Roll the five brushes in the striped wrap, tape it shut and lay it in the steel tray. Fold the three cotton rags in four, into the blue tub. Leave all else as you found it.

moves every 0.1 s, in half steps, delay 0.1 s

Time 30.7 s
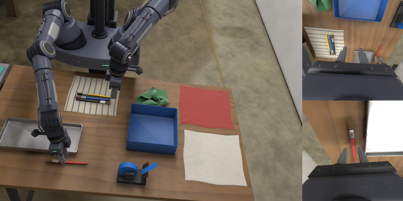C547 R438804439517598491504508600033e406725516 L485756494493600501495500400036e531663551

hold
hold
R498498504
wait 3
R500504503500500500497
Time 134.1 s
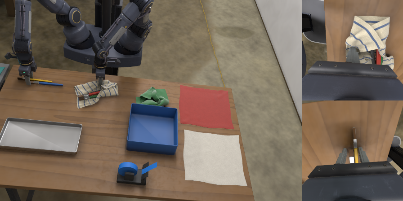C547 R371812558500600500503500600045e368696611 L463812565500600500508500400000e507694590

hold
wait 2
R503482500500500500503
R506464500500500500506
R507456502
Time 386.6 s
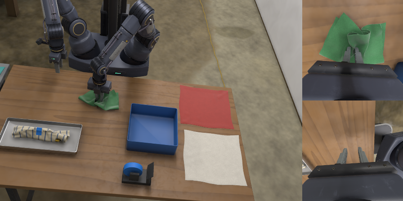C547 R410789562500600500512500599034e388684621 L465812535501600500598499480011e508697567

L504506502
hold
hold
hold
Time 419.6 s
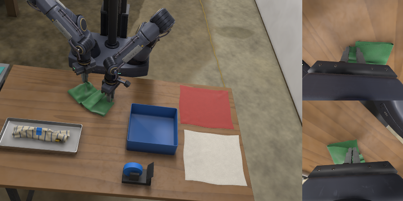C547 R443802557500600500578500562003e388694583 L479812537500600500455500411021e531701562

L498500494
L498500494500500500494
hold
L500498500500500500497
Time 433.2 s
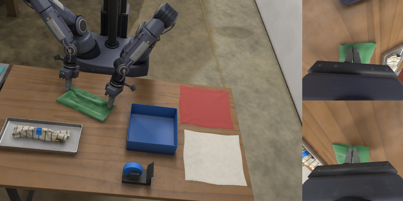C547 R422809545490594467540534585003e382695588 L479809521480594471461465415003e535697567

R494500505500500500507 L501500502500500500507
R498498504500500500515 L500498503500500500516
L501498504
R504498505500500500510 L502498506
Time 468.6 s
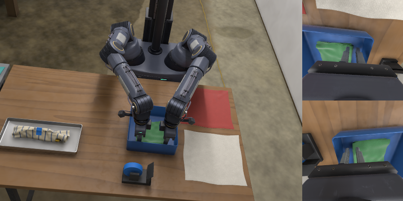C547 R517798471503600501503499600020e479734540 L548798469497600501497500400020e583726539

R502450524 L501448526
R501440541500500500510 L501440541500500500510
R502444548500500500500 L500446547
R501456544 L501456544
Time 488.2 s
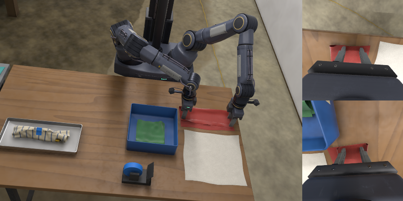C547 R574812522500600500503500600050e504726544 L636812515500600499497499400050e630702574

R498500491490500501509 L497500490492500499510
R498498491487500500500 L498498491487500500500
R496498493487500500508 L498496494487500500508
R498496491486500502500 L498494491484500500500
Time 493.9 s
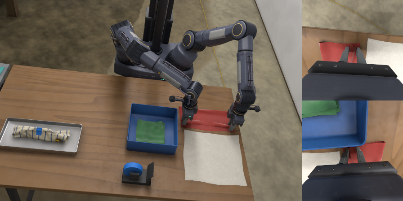C547 R574810508500600503503497600024e507731543 L635810505500600503497503400024e629706567

R498490501 L498490501
R498492501 L498492501
R498494501 L498494501
R498496501
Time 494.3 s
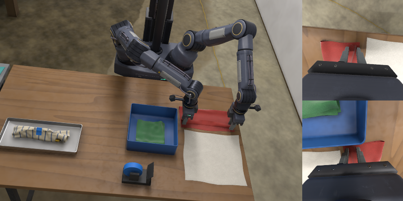C547 R574809508500600503503497600024e507731543 L635809505500600503497503400024e629705568

L498496501
hold
hold
R497498503497500500507 L498498501494500500507
R495498504492500499514 L498498501492500499514
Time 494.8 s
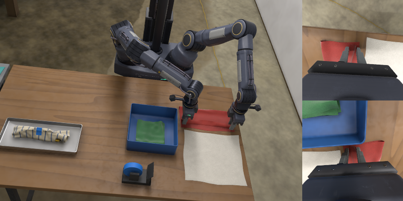C547 R574809508500600503503497600024e507730543 L635809505500600503497503400024e629705568

R493498504489500499500 L498498501490500501500
R493500504489500499521 L500498500490500501518
R493500504490500501500 L499500498489500499500
R494500502490500501500 L497500500489500499500
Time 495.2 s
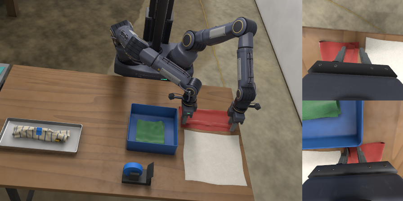C547 R573809509500600494503506600045e505727544 L635809505500600494497494400045e629703571

R497502503 L498502501
R498504501 L498504501
R497508500 L500506500
R497506500 L500506500
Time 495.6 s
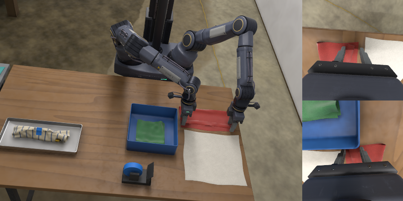C547 R572810509500600492503508600045e505726544 L635810505500600491497491400045e630703571

R499502498 L499502498
R499500496 L497498497
R498498491 L496498493
R498498488 L498498491
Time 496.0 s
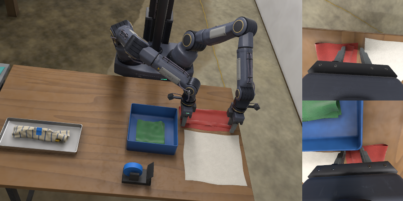C547 R572811508500600492503508600045e505727544 L635811504500600491497491400045e630704570

R498498488 L498498491
R498498488 L498498491
R497498490 L498496491
R498496491 L498496491
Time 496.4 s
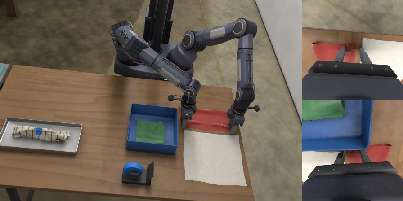C547 R572811505500600492503508600045e506728544 L635811502500600492497492400045e629705569

R498494491 L499494493
R499494493 L498492494
R499494496 L497494497
L497496497
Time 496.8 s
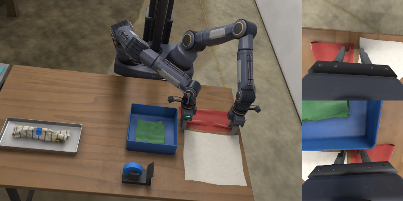C547 R572810503500600492503508600045e506729543 L634810500500600491497491400045e629705568

hold
R498498501
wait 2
R502500506 L498500507
R508502512 L496502511
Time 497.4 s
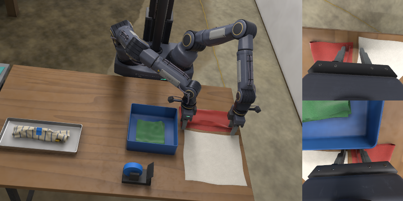C547 R572810503500600492503508600045e506729543 L634810499500600491497491400045e629705568

R506504510 L497502508
R501504502 L497502503
R497502497 L499502498
R497500497 L497500497
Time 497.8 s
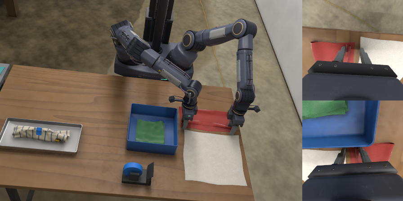C547 R574811504500600492503508600045e507729543 L634811500500600491497491400045e629705568

R499498496 L497498497
R498498494 L498498494
R498498494 L498498494
R498498494 L499498496
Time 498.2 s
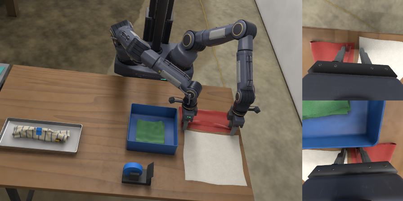C547 R573811502500600492503508600045e507730543 L634811499500600492497492400045e629706567

R498496494 L499496496
R498494494497500500500 L498494494497500500500
R498492494 L498492494
R498492494 L499490493
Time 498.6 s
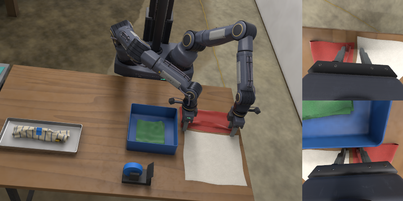C547 R573811501500600491503509600045e508730543 L634811497500600491497491400045e629706567

R499492496 L499490493
R499490496498500501500 L498490494498500501500
R499490496 L499492498
L500494500
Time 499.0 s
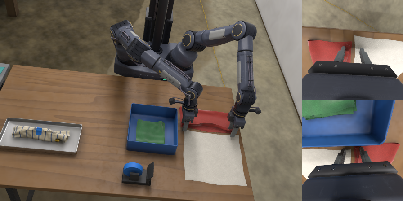C547 R573809499499600490503510599045e508730544 L634809496499599490497490401045e629706567

R498498501499500498500 L499496498499500498500
R498498501
hold
hold
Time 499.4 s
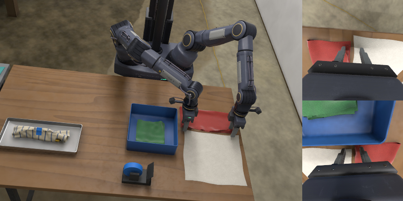C547 R573809499500599489503511599045e508730544 L634809495500599489497489401045e629706567

R498500501 L490494506
R500500500 L479492510
R499502498 L471490509
R499502498 L467492507
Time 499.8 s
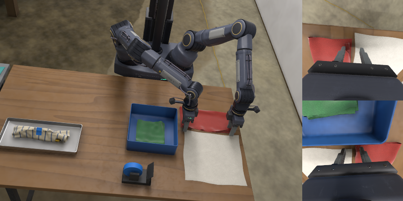C547 R573809498500599490503510599045e508730543 L630808497500599489497489401045e627704568

R500502497e500514494 L464498504
R500502497 L467506504
R499504496 L473510502
R500502497 L480510501
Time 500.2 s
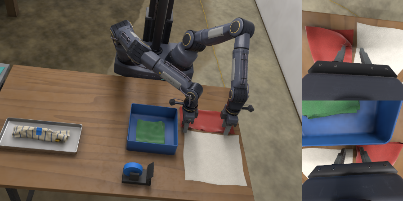C547 R574810497500599490503510599045e508732543 L623809497500599489497489401045e625704567

R500500497 L490508498
R497498497 L499504493
R499498496 L505500488
R499498496 L507498486
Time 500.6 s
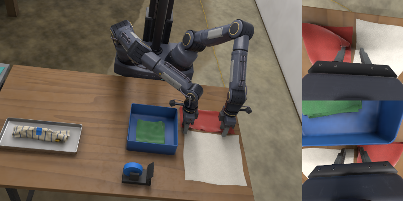C547 R574810496500599490503510599045e509733543 L623810495500599490497490401045e625705565

R500498497 L508498491
R499500498 L509498495
R499500498 L510498497
R500498497 L513498497
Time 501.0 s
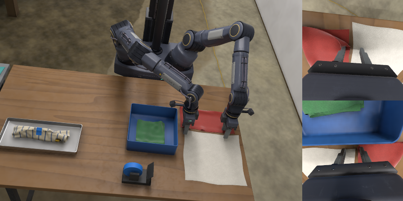C547 R574810495500599490503510599045e510733542 L626810493500599489497489401045e626706564

R500498497 L514498498
R499498498 L514498498
R499498498 L514498498
R499498498 L514498498
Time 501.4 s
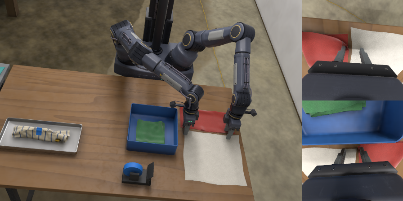C547 R574810494500599490503510599045e510734542 L629810493500599490497490401045e627707564

R500498497 L514498498
L514498498
R499498498 L516498500
R499498498 L514498501
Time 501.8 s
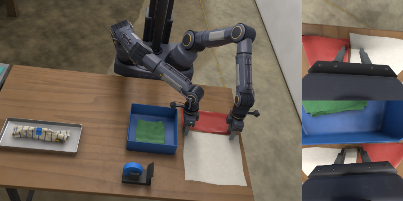C547 R574810493500599490503510599045e511735542 L633810492500599489497489401045e628708564

R500498497 L514498501
R500498497 L513498500
R500498497 L512498498
R499498498 L507498496
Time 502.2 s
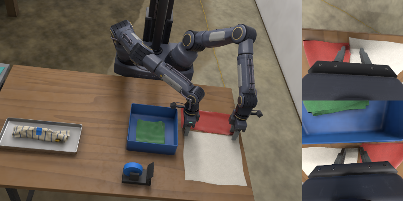C547 R575810492500599490503510599045e512735542 L636810492500599490497490401045e629709564

R499498498 L505496490
R499496498 L501496486
R499494498 L500496484
R500492500500500500503 L498494486500500500503
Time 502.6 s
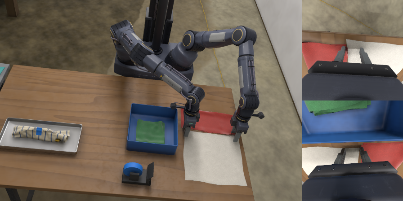C547 R575810492500599490503510599045e512736543 L637810489500599490497490401045e629711562

R503482503503500500500 L495484491503500500500
R504470507506500500505 L493470498506500500505
R504466507507500499500 L491462502506500500500
R504470507 L490464503504500499500
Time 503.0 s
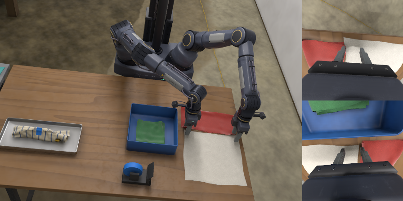C547 R576805492500600493503507600050e514735543 L636805487499600493497493400050e628711561

R501482504503500500500 L493478501504500499500
hold
hold
R498500504
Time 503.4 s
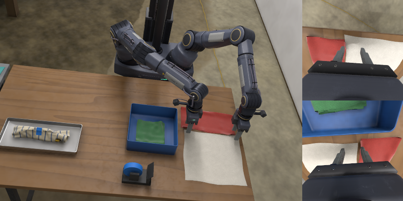C547 R576802493500600495503505600050e515735544 L635803487500600495497495400050e627710561

hold
hold
hold
R499500517502502499509 L499500517500502500509
R499502535503506500518 L497502534502506499517
